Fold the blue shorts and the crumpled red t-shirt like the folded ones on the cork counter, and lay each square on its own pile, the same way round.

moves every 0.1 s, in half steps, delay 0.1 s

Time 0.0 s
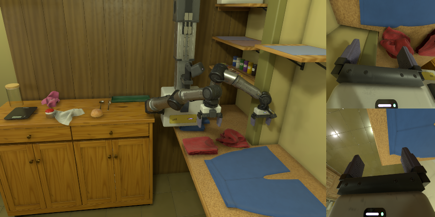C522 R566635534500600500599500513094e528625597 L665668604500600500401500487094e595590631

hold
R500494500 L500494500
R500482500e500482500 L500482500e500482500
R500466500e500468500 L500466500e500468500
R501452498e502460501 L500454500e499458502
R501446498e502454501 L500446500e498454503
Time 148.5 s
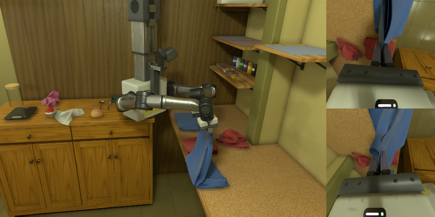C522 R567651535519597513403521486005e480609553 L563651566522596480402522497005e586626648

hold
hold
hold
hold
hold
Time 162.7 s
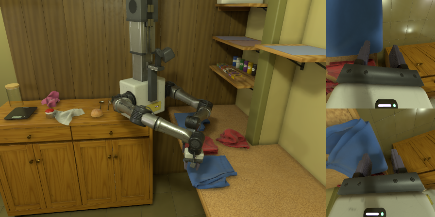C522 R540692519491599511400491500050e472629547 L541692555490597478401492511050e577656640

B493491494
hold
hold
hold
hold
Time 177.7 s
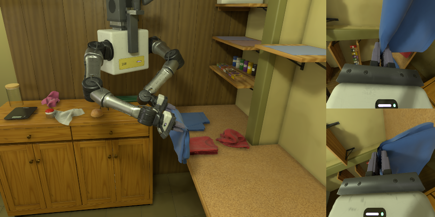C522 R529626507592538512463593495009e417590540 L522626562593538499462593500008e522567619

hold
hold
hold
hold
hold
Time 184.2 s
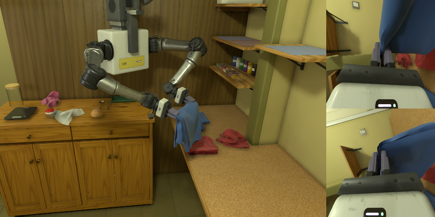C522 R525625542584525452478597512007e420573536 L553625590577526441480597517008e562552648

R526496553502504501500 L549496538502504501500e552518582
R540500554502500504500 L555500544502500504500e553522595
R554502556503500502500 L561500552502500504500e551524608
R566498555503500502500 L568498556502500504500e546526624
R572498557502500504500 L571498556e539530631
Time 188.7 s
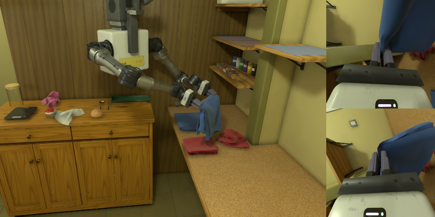C522 R561625576579534449471594519007e461578557 L591625623571534438475594523008e543631728

Le432550458
L500500500e449534468
Le478514486
hold
hold
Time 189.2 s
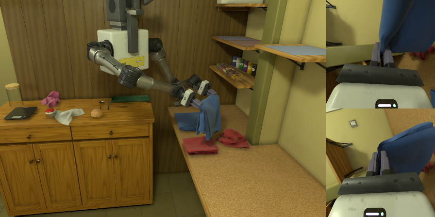C522 R561625576579534449471594519007e461578557 L591625623571534439475594522008e529641720

L500500500
hold
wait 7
Le484510488
Le464520472
Le451526462
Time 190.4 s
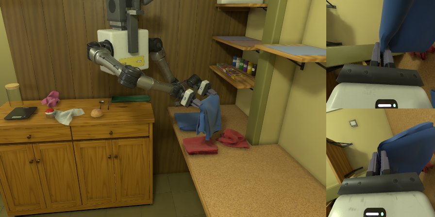C522 R561625576579534449471594519007e461578557 L591625623571534439475594523008e528642720

Le447524457
Le449522454
Le456516459
hold
hold
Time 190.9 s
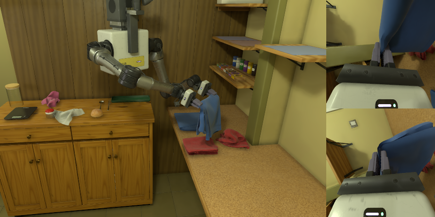C522 R561625576579534449471594519007e461578557 L591625623571534438475594523008e515648709

hold
hold
hold
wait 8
B500500506
B500500517
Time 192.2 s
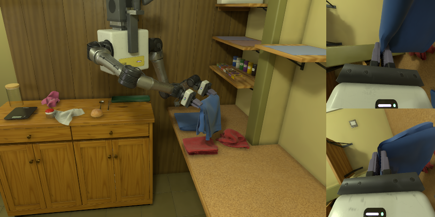C522 R561625576579534449471594519007e461578557 L591625623571534439475594522008e514648708

B500500530
B500500542
B500500552
B500500560
B500500568
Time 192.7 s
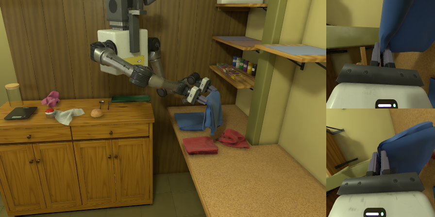C522 R574625595586534462469594514007e476578561 L597625646580534450472594518008e509648717

B500500573
B500500576
B500500577
B500500575
B500500572
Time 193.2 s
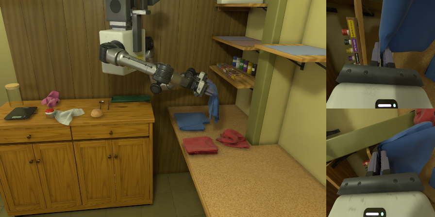C522 R591625636593534487466594505007e505578576 L598625691590534474468594510008e495648735

B500500567
L500500500 B500500560
B500500550
B500500540
B500500529
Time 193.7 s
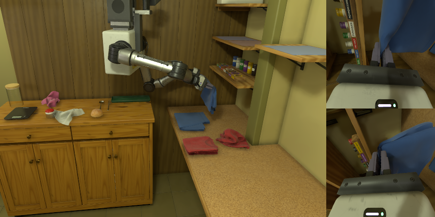C522 R595625671594534508466594498007e526578595 L590625727594534495466594503008e478648747

B500500517
hold
hold
hold
hold
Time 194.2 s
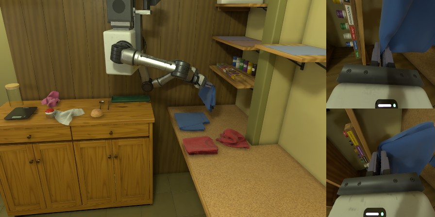C522 R595625678593534512466594496007e531578600 L588625733594534499466594501008e474648749

hold
hold
hold
hold
hold
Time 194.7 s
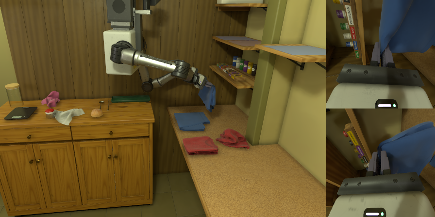C522 R595625678593534512466594496007e531578600 L588625733594534499466594501008e474648749

hold
hold
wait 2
R512508504499500502500 L512508504499500502500
R525516510499500504500 L525516510499500504500
R534522515499500504500 L535522513499500504500
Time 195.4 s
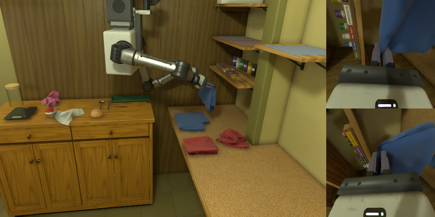C522 R597626678593535512465594496007e531578600 L590626734594535499465594501008e475648749

R539524514499500504500 L540524516498500506500
R544528514498500506500 L543528516498500506500
R544530517498500506500 L544530517501498506500
R540532516500500507500 L541532515501498506500
R535532513 L535532513498500506500
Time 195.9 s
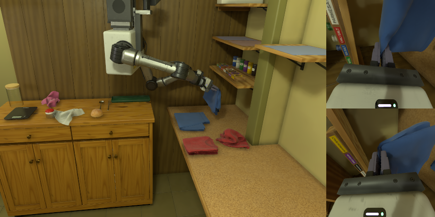C522 R608634683591540511460592495007e531582610 L601634738592540499460592500008e483646752

R527530510499498504500 L526530511498500506500
R517530507498498506500e497508528 L516530509498500506500e511498495
R508530503499500504500e496508522 L506530502499500504500
R502530501499500504500 L503530500500500503500
R497532500499500504500 L500530500500500503500
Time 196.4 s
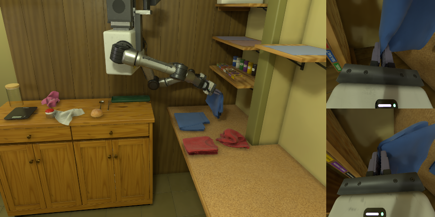C522 R613642685589544512456590494007e530586619 L606642740590544499456590500008e487644751

R500530500 L500530500499500504500
R501528498500500503500 L498528499
R498526499499500504500 L497524500499500502500
R493520500 L493520500499500502500
R486516499 L486518499500500503500
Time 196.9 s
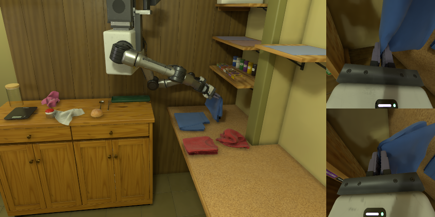C522 R613650684587547511453588494007e528591622 L606650740589546498454589499008e485645751

R475516497500500503500 L475516497499500504500
R465514494 L466514495
R457512494499500502500 L459512495
R455514495499500502500e500500473 L453514493500500503500
R455516495500500503500 L452514495
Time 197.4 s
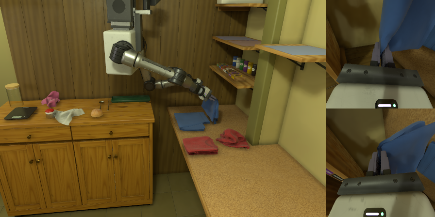C522 R604654683587549511452587494007e527593617 L597654739587548498452587499008e478647752

R455516495500500503500 L455516495499498502500
R455520495499500504500 L457520494498498503500e457508488
R457524494 L457524494499500504500e457508491
R457528494499500504500 L456528496e456506496
R455534495 L454532496499500504500e454506496
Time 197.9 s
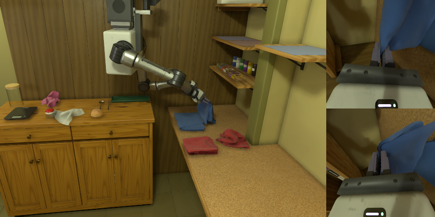C522 R592660682585551511449586493007e526595611 L585660737586551498449586499008e466649750

R453534493499500504500 L452536495499500504500
R452536495499500504500 L453536493499500504500
R452538495499500504500 L453538493
R455540495 L455538495499500504500
R455538495499500504500e488520496 L455538495499500504500
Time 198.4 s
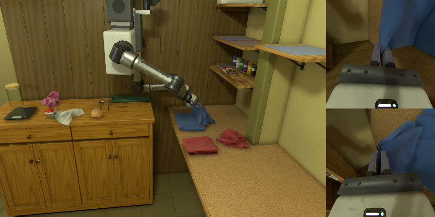C522 R579670680583554511446584493007e523602608 L572670736584554498446584498008e453650749

R457536494e490518497 L456538496499500504500
R459536495500500503500e488520496 L459536495
R459538495500500503500 L459536495500500503500
R461536496499500504500 L459536495500500503500
R462536495 L459538495
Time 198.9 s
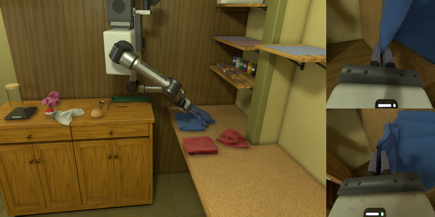C522 R568680679582557511444582493007e519608607 L560680734583556498444583498008e442649747

R460538494 L462538495499500504500
R460538494500500503500 L462538495
R464538496 L464538496
R465536497500500503500e485520507 L464536496499500502500
R466536495498500503500 L465534497499500504500
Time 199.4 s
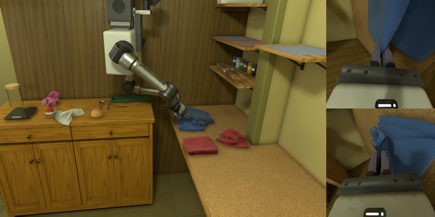C522 R557690677581558511442581493007e514615606 L550690733581558497442581498008e433648745

R468532497498500503500 L470532498
R470530498500500503500 L471532496
R472530497500500503500 L471530496500500503500
R475528497 L475528497
R478524496 L477526498
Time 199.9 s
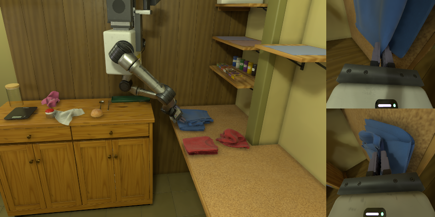C522 R549699676579560510440580492007e510620607 L542699732580560497440580498008e428647743

R480522498 L481520499
R484516498 L484516498
R490508500 L491508499
L496504499
L498502499499500502500
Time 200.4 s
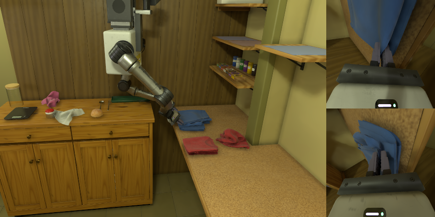C522 R545703676579560510441580492007e507624608 L538703731580560497440580498008e425646741

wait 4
R500502497
hold
hold
hold
R497502498500500500500 L497504498500500500500
R494506495500500497500 L494506495500500497500
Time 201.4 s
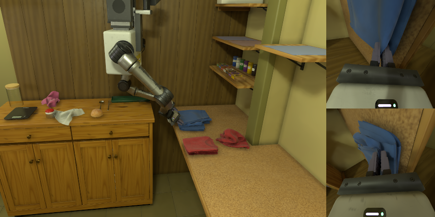C522 R545703676579560510441580492007e507624607 L538703731580560497440580498008e425646742

R493508493501500496500 L492508494501500496500
R495506494501500496500 L492508494
R496504495 L496504495501500498500
hold
R497504498 L498502499499500502500
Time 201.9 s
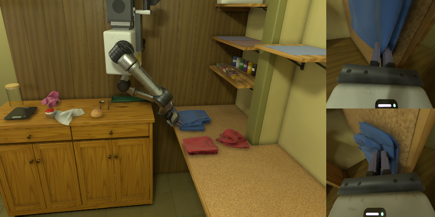C522 R545704675581557511443582493007e505625607 L537704730582557498443582498008e424646739

hold
hold
R498498499499500502505 L500500497500500500510
R500496497499500502510e509492501 L501498498
R501494498 L501494498
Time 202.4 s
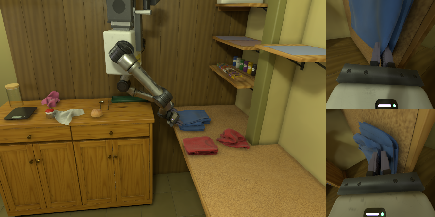C522 R544704675582557511444582493007e505625607 L537704730582557498443582498008e424646739

R503494500500500500517 L503492500499500502513
R504492501 L503494500
L502498501502500501503
hold
L500500500500500500500
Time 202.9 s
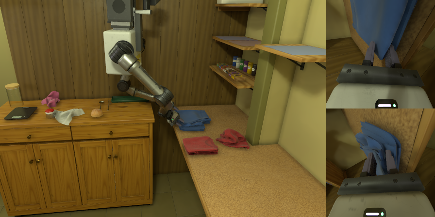C522 R545703674581557511443582493026e507624607 L538702730582557498443582498029e424646739

R497498500 L497500500
R493498500500500500503 L493500500
R488500499 L487500498
R481502499 L482500497
R477500498 L480500498
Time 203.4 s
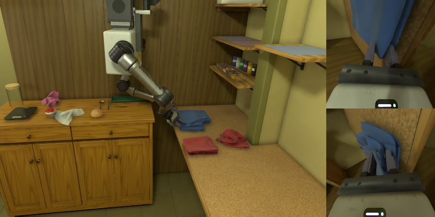C522 R544702674581557510443582493026e506624606 L537702730582557498443582498029e423645739

R478500496 L478500496
R480500498 L478500496
R480500498 L480500498
R482500497 L483500500
R484500498499500502503 L486498499500500500504e487496491
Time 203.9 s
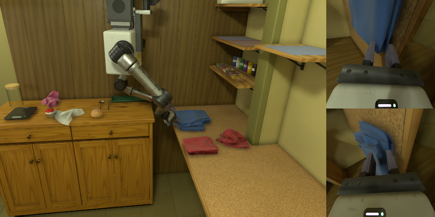C522 R538702674581557511443582493029e505625605 L531702729582557498443582498029e418644738

R488492499500500503500 L490490497499500502500
R492482497499500504500 L491482496499500504507
R495468497499500504500e518480486 L494470495500500507500
R495458494501500506505e521474481 L495458494500500507506
R496452492500500507500e521474478 L496452495499500504500
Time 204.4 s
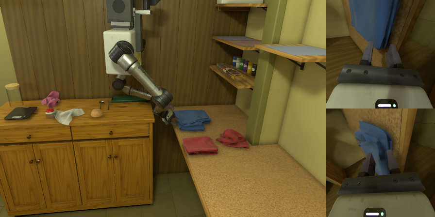C522 R535698673580560510441580492032e506624602 L528699728580560497440580497036e414642738

R497454493498500506503e518476478 L495454494499500504500
R497460498499500504500e514480483 L496460495499500504500
R498470496499500504500 L500470497499500504500
R500484497 L501484498
L500496500499500502503
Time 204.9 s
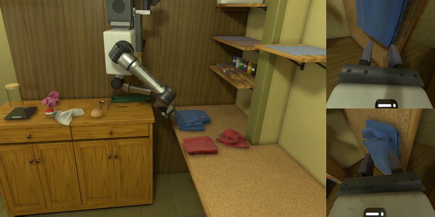C522 R534687671576564510437577492040e511618597 L527687727577563497437577497038e412640739

hold
L500500500
hold
hold
hold
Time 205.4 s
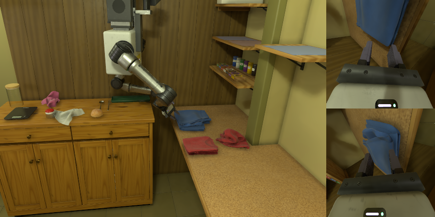C522 R534687671576564510437577492040e511617596 L527687727577564497436577497041e412640739

R517502507499500509494
R538504515497500518488
R556502521498500520500
R561504522498500520482
R567504523498500520500e527470531
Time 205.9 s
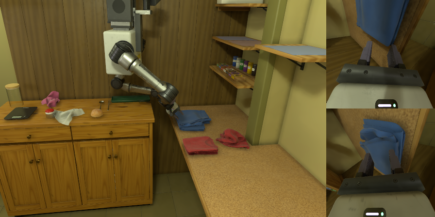C522 R543687675568573509428568490036e514614599 L527687727577564497436577497041e412640739

R569504527498500520484e528470540
R572502527498500520500e524474542
R567504523498500520494e518478543
R563504518498500520500
R556504515499500519500
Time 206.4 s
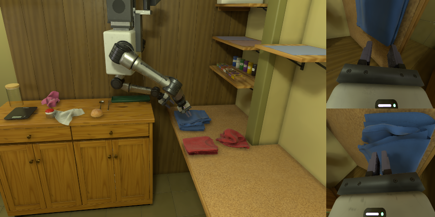C522 R561689681553585506416553489009e520608609 L527687727577564497436577497041e412641739

R549510511498500516500
R543518509499500514500
R539526508498500513500
R535532506499500512503
R528532505499500512503
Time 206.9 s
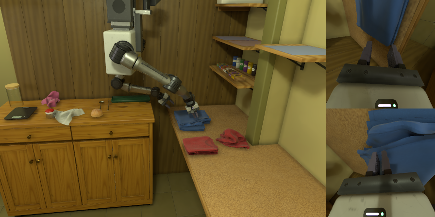C522 R574694684540592505409540488009e520607622 L527687727577564497436577497041e412641739

R519530501497500510503
R512522497498500506503
R507518490499500502503
R506516482500500500495
R505514479
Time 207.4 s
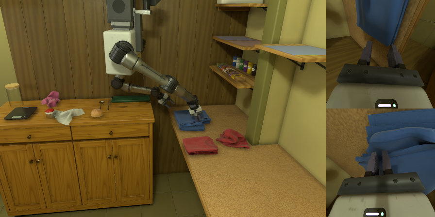C522 R578700683534594504407534488011e516611633 L527687727577564497436577496041e412641739

R506512475
R506510475
R505510476
R506510477
R506510477
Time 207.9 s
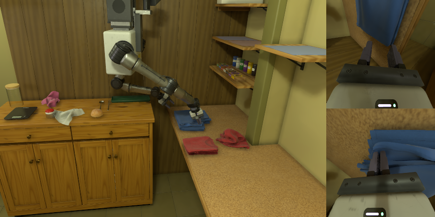C522 R580703677534594504407534488004e515613630 L527687727577564497436577497041e412641739

R506510477
R505508476
R505506476
R507504473
R507502473
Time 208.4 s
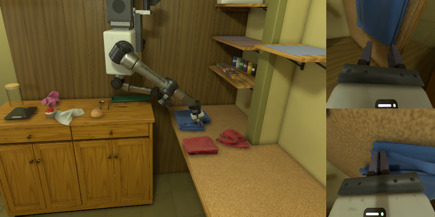C522 R581705671534594504407534488004e515614627 L527687727577564497436577497041e412641739

R507502473
R507502470e506494482
R507502470
R507498473
R504488471501500496500
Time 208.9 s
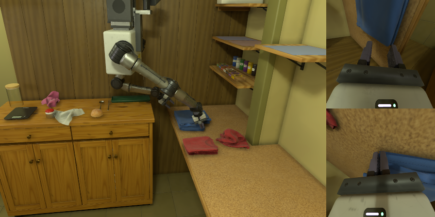C522 R583706663534594504407534488004e516613622 L527687727577564497436577497041e412640739

R500474466501500491500
R496456460501500491500
R495442462501500491500
R494436464501500491500
R492436467501500491500e511456427
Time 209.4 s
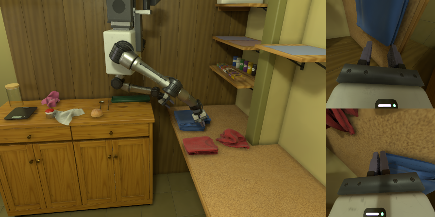C522 R583695654541591505410541488004e520606603 L527687727577564497436577497041e412640739

R493446473501500491500
R496460482500500493500
R497480490501500496500
hold
hold
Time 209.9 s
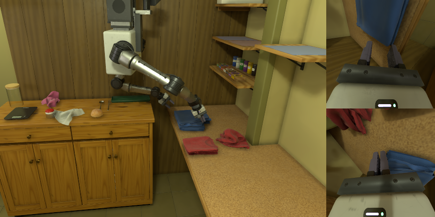C522 R581684648547588506413547489004e521599589 L527687727577564497436577497041e412640739

R502500501
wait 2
R493486490498494496506 L506490499496496502500
R484470478494490491511 L512478497492492504500
R479460468494490488500 L517472493490490503500
R476456468495488489514 L519468494489490505500
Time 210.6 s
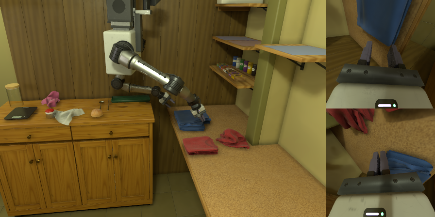C522 R580681646549587506415550485007e520597585 L528684727576565497435576492041e413641738

R472450463495488489500 L521464495489490505500
R470444459495488489506e486460438 L525460493489490505500
R468442455495490489500 L524458490489490505500
R468440455494490488505 L526454491490490503500
R465438453493488490500 L527452493490490503500e533512467
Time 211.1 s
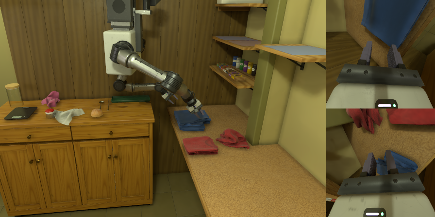C522 R572667636558581508423558474027e516587568 L534674725574568498433572479041e418644733

R465436453494488491506 L527454493489490505503
R466436451495490489500 L529454491489490505500
R464438454495490489505 L527454493492490504500
R465438456494488488500 L526456491490490503500
R468440455494488488506 L526456491489490505500
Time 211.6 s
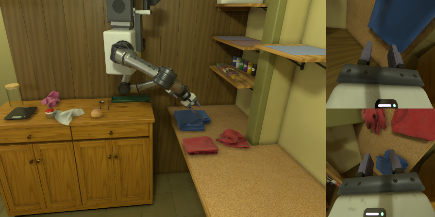C522 R562649623565575510432563463043e506576550 L541662723571570498433566466044e428648726

R470446459494488491500e453460452 L523460495489490505500
R474450464495488489506e456460459 L523462495489490505500
R476456468495490489500e457470464 L519468494489490505500
R478460472494490488505 L516472494490490503500e536504484
R484468478494488488500 L512478497490490503500e530504489
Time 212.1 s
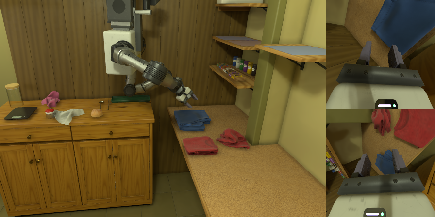C522 R555634612571569514444568452055e494567538 L547651721569573497435560453044e441650719

R489476485494490491500 L510482497492490504500e525502486
R494488491496494495500 L505490496495494504500
hold
hold
hold
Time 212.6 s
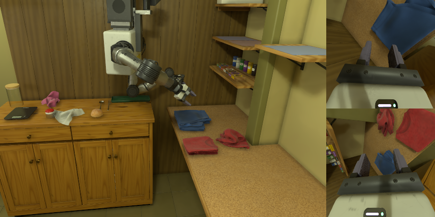C522 R552629608575564516452569446060e487564533 L549647720567574497436555446044e446650716

B500500499
B503501493
B510503480
B517505466
R503498500 B523507454
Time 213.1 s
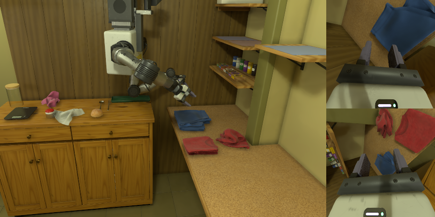C522 R552629604575565513450569448060e485564532 L554647716566574494434555448044e449650716

B528509443
B531512434
B532514429
B533516427
B531517427
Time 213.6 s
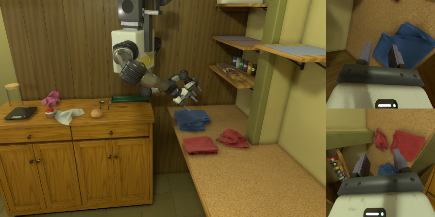C522 R549629583576564495439569461060e469564528 L577647691563574479424555465044e474650715

B528518429
B524518434
B520516443
B516513454
B511510467
